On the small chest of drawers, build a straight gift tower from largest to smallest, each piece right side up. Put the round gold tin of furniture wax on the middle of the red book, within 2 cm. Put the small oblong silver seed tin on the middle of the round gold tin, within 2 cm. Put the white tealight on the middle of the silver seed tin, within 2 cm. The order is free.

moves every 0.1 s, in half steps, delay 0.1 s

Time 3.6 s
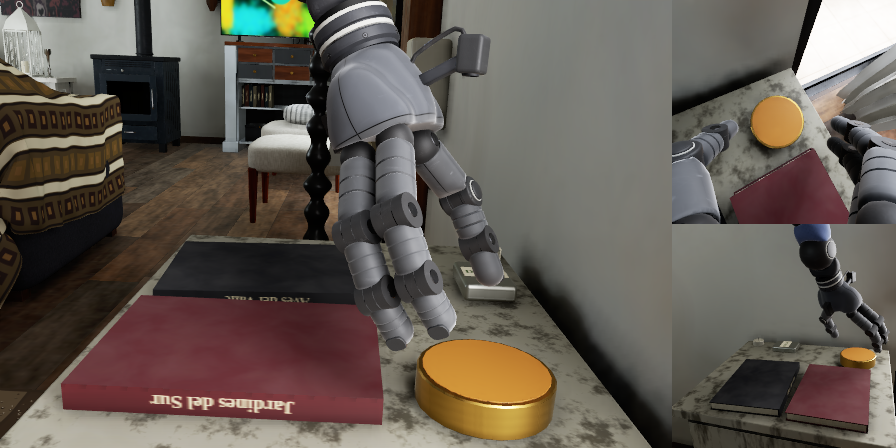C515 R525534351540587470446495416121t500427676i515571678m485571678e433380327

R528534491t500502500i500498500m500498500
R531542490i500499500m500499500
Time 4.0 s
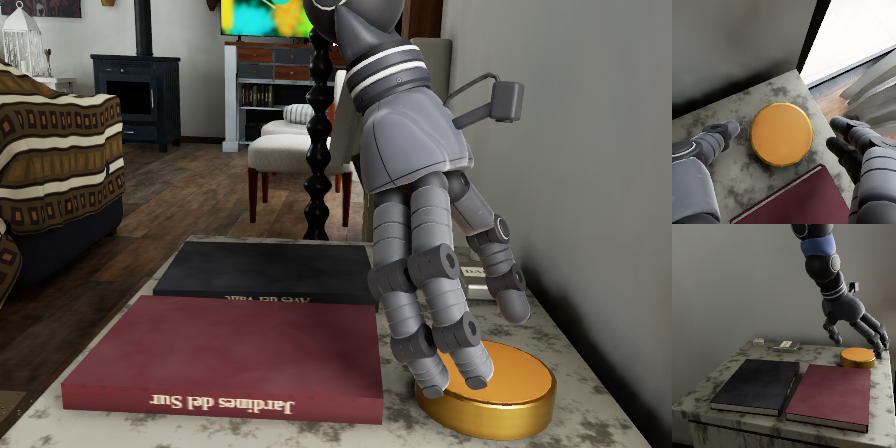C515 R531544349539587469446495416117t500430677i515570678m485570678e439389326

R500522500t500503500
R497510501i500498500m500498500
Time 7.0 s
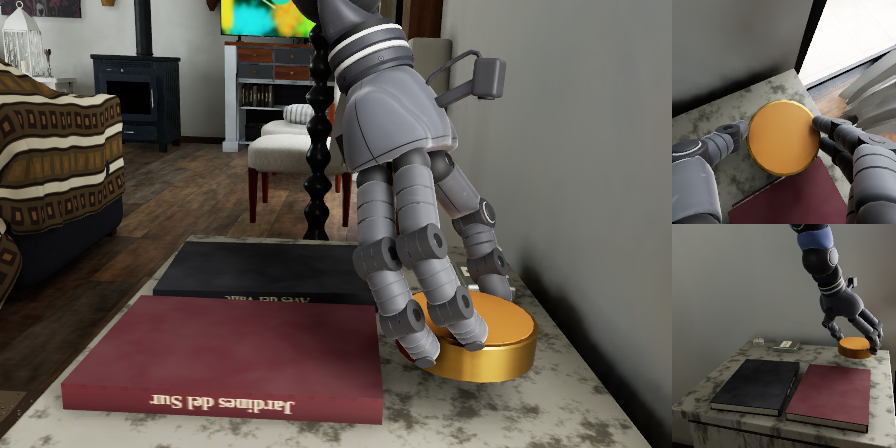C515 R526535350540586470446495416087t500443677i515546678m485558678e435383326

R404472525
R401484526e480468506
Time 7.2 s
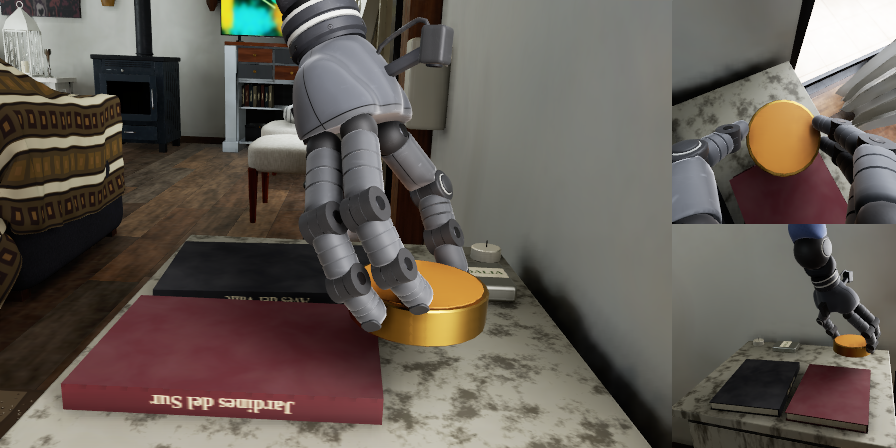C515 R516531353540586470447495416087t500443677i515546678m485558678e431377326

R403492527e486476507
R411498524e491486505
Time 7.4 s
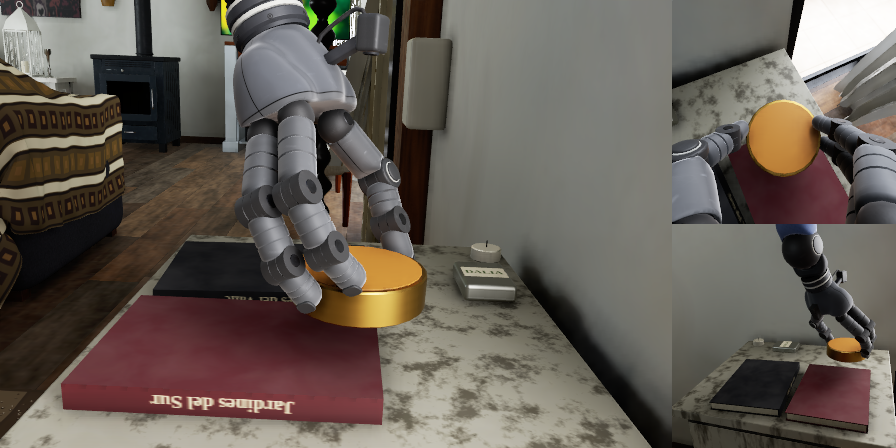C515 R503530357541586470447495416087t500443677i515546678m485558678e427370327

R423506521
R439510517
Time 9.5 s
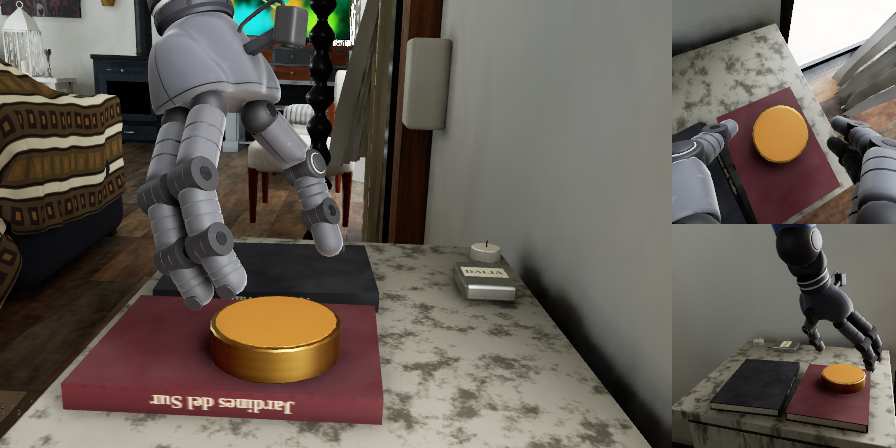C515 R492530356537589473449495414122t500427677i515571678m485571678e420367325

R503534499t500506501i500496501m500496501
R503542499t500504500i500496500m500496500
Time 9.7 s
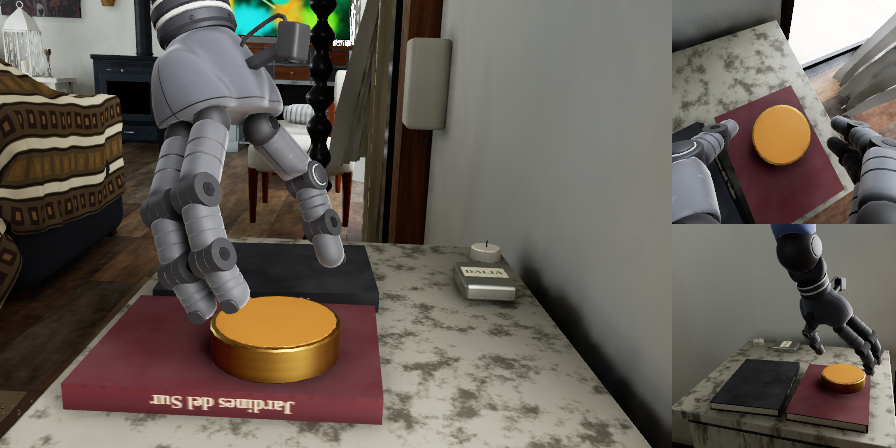C515 R492533356537589473449495414121t500428677i515571678m485571678e422369324

R500538500t500504500i500497500m500498500
R497528501t500497499i500500499m500501499
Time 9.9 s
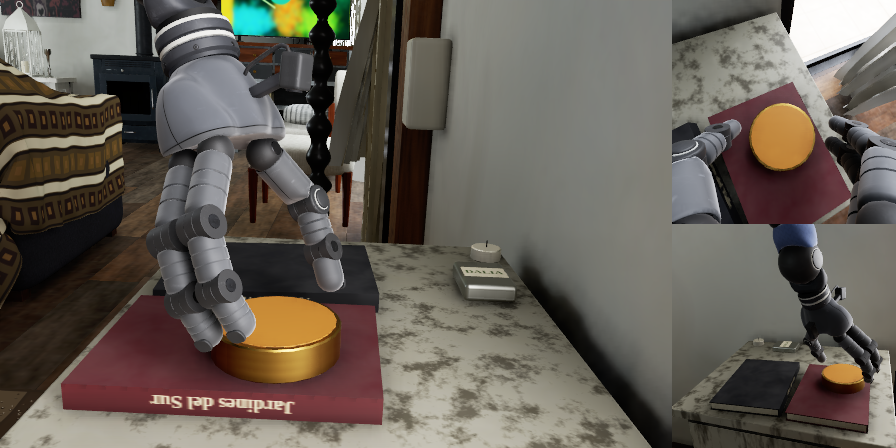C515 R493539356537589473449495414114t500431677i515568678m485568679e425373324

R497516501t500501500i500498500m500497500
R497508501t500499500m500499500
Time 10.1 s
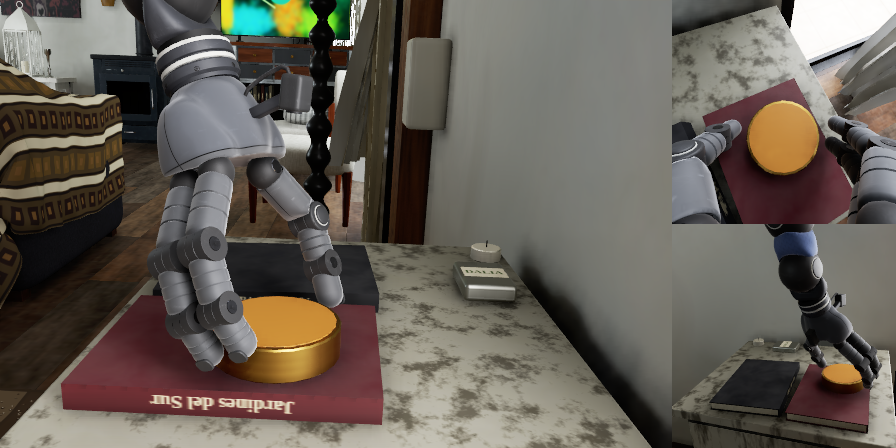C515 R493542356537589473449495414115t500430677i515567678m485568678e427377323

Rt500507501i500493501m500494501
Rt500501500i500499500m500501500
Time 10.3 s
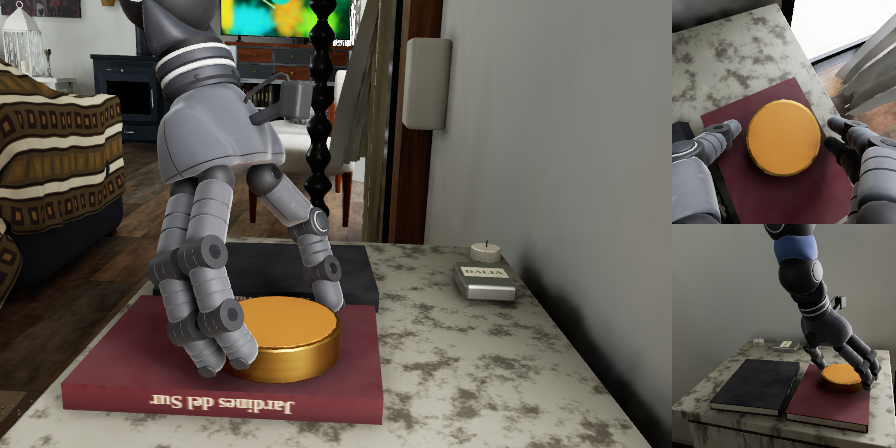C515 R493543356537589473449495414113t500431677i515566678m485567678e428377323

Rt500504500i500497500m500497500
Rt500502499i500496499m500497499
Rt500510500i500489500m500490500
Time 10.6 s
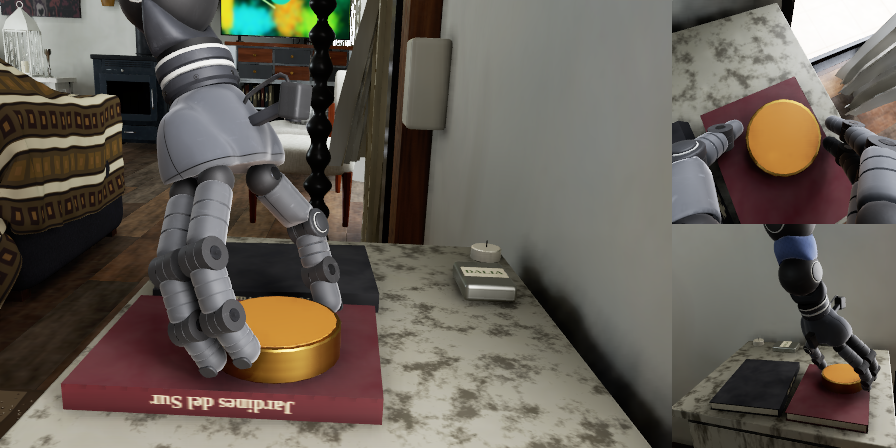C515 R493543356537589473449495414105t500435677i515562678m485564678e428377323

Rt500510500i500488500m500489500
Rt500509500i500488500m500488500
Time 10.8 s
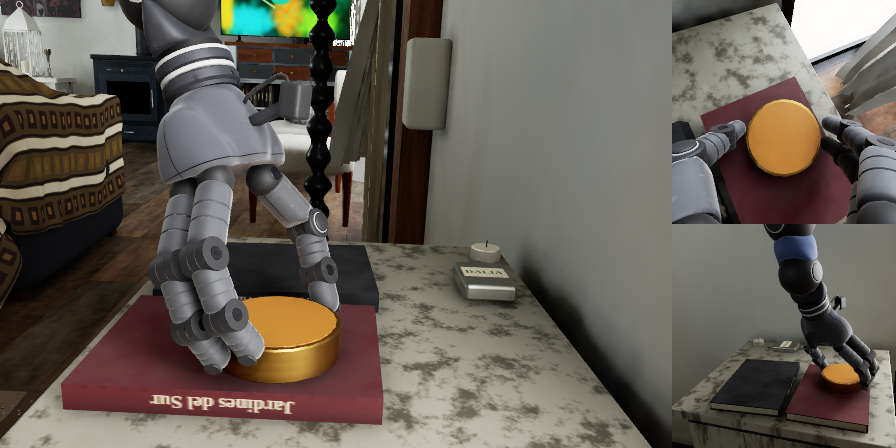C515 R493543356537589473449495414093t500441677i515555678m485558678e428377323

Rt500494500i500495500m500501500
Rt500497500i500499500m500499500
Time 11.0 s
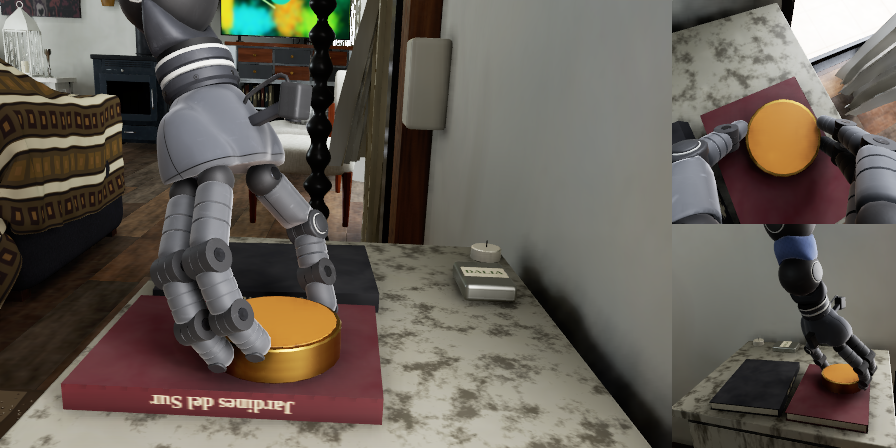C515 R493543356537589473449495414093t500439677i515551678m485557678e428377323

Rt500505500i500497500m500495500
Rt500513499i500491499m500489499
Rt500514499i500489499m500488499
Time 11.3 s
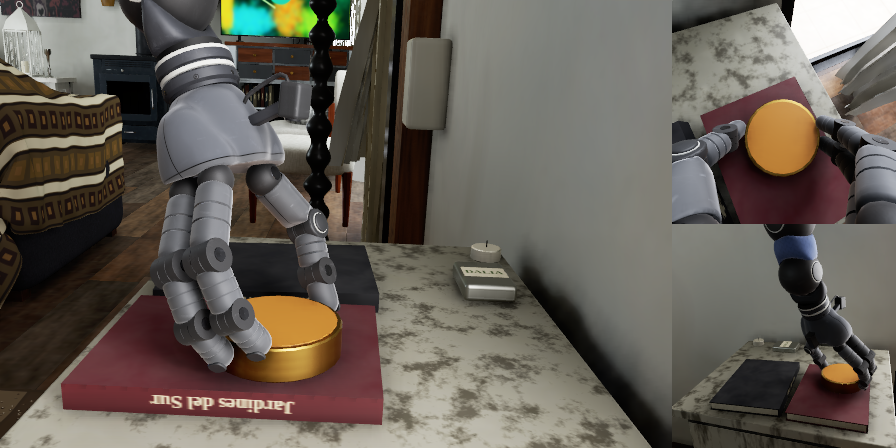C515 R493543356537589473449495414091t500440677i515550678m485557678e428377323

Rt500516499i500487499m500485499
Rt500516499i500488499m500484499
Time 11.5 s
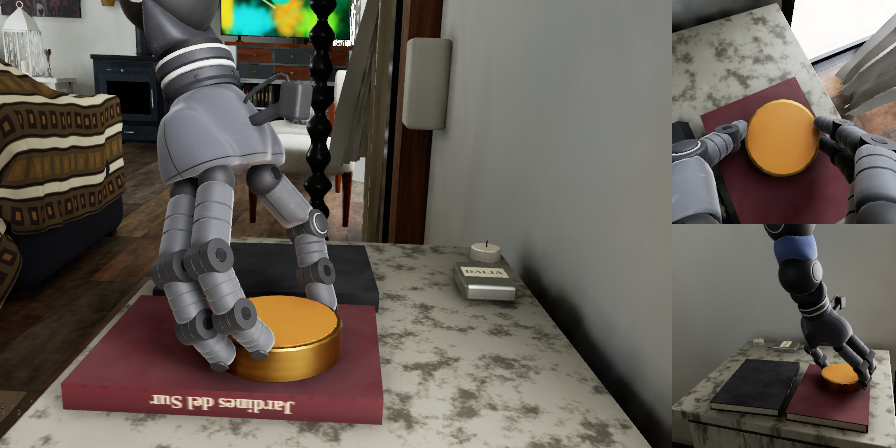C515 R493543356537589473449495414088t500442677i515548678m485556678e428377323

Rt500516499
Ri500491500
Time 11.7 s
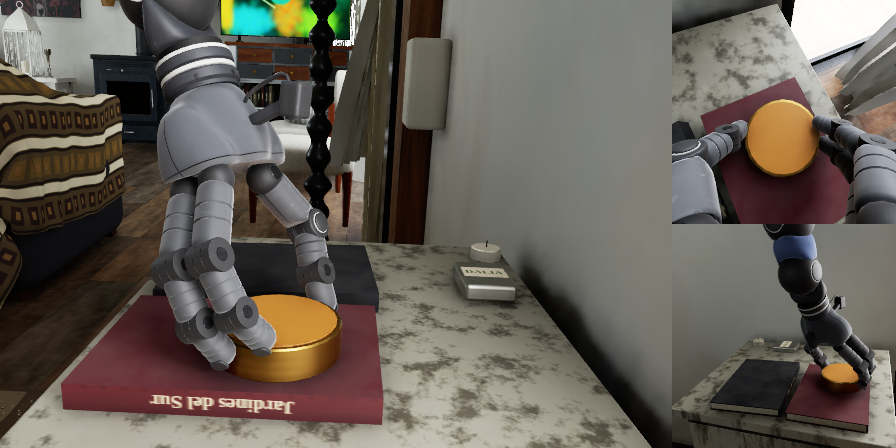C515 R493542356537589473449495414086t500442677i515545677m485556678e428377323

hold
R498496499
R497486501
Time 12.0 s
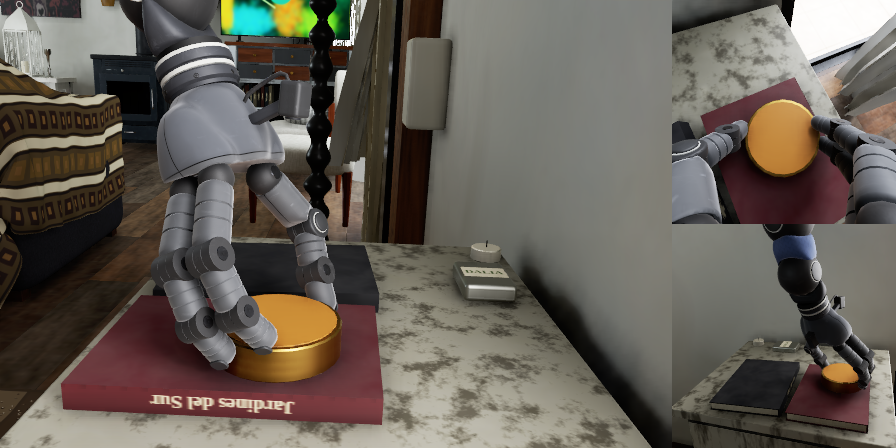C515 R493542356537589472449495414086t500442677i515544677m485556678e428377323

R494476504
R483470512
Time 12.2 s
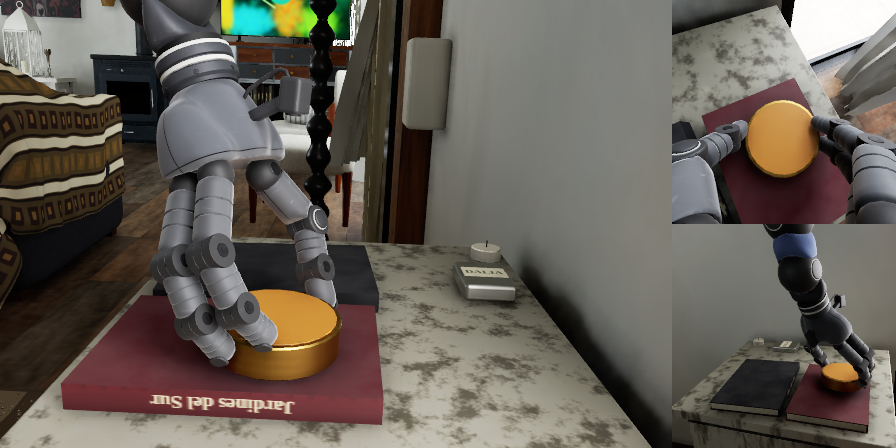C515 R493541356537589473449495414085t500442677i515544678m485556678e427376323

R474470518
R475480519
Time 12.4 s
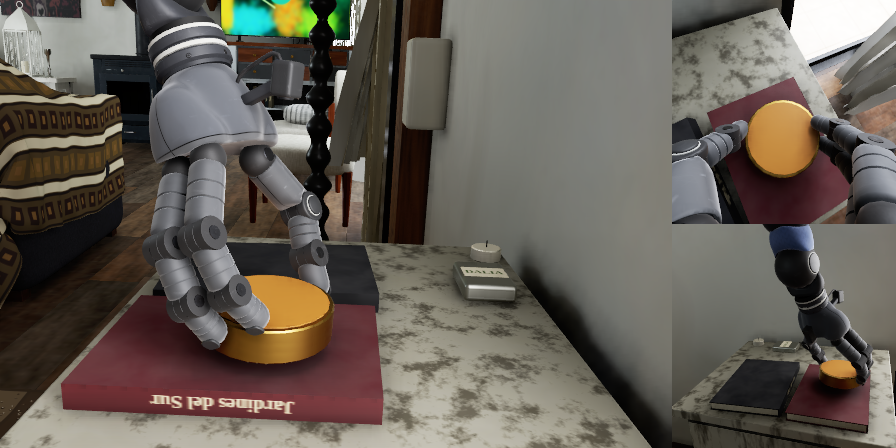C515 R490538358537589473449495414085t500442677i515544678m485556678e425373324

R482490514
R491496505
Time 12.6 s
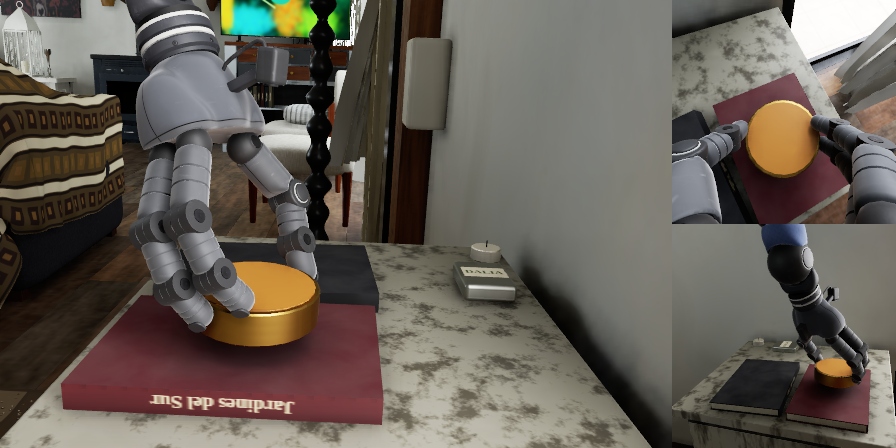C515 R488537360537589473449495414085t500442677i515544678m485556678e425372324

hold
hold
R490500506
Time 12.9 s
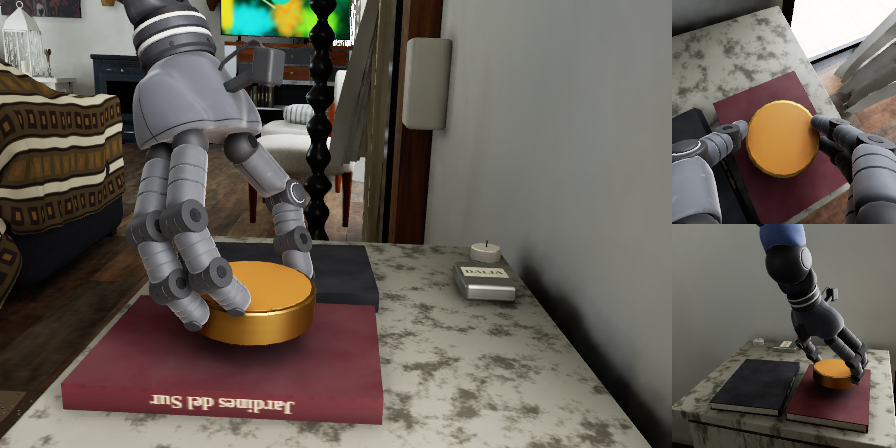C515 R487537360537589473449495414085t500442677i515544678m485556678e425372324

R482508509
R486518507
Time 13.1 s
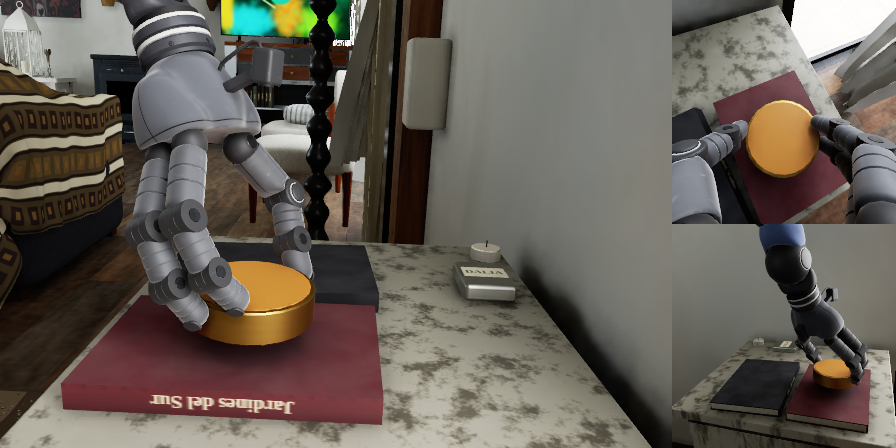C515 R486538360537589473449495414085t500442677i515544678m485556678e426373324

R492522503
R496516500
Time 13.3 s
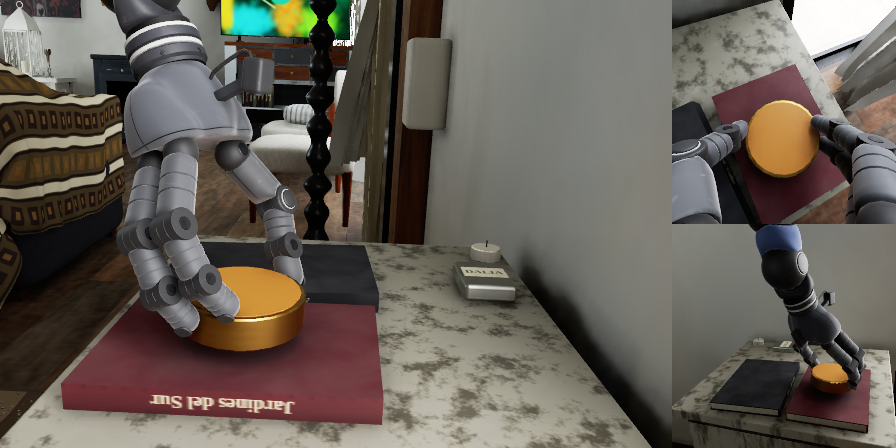C515 R485539361537589473449495414085t500442677i515544678m485556678e427374324

R497506501
R497500501
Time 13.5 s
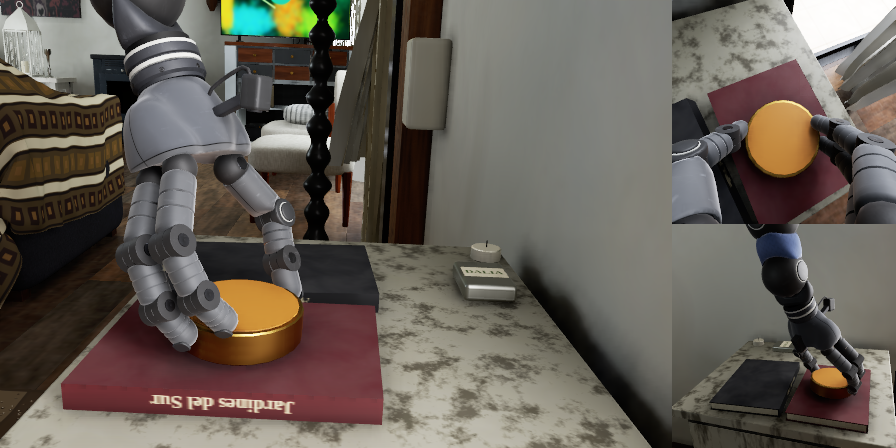C515 R485542361537589473448495414085t500442677i515544678m485556678e429377324

hold
hold
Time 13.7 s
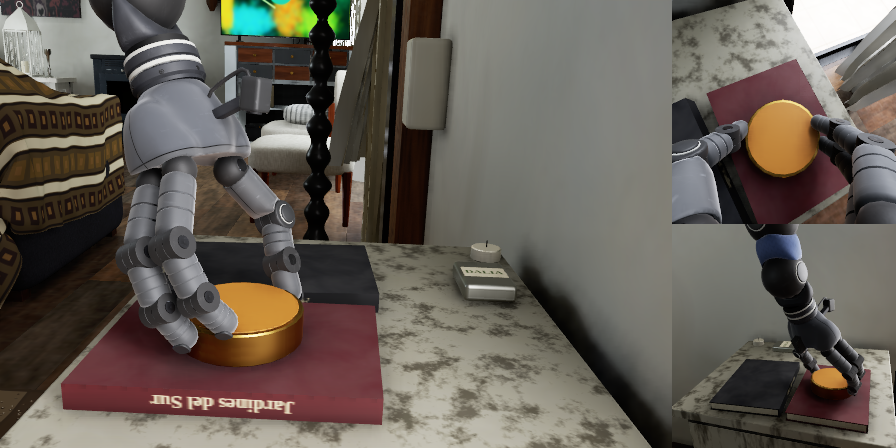C515 R485542361537589473449495414085t500442677i515544678m485556678e429377324

Rt500512499i500495499m500487499
Rt500504500i500498500m500496500
Rt500499500i500501500m500501500
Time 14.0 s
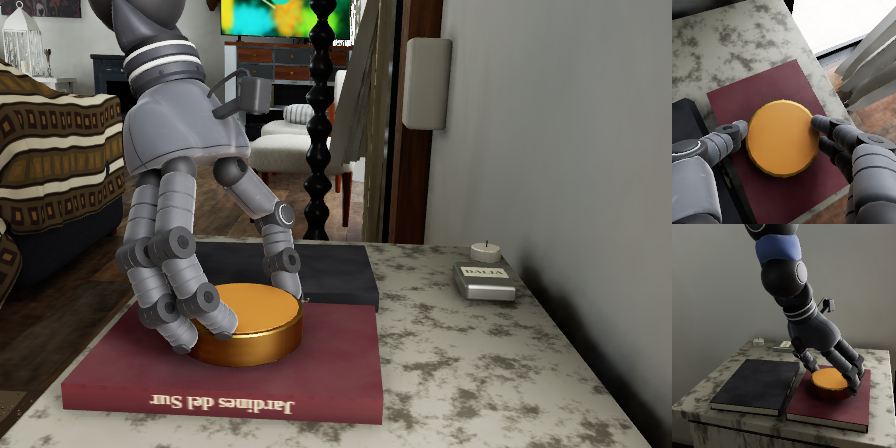C515 R485542361537589473449495414086t500442677i515544678m485556678e429377324

Rt500498500i500502500m500502500
Rt500497500i500504500m500503500
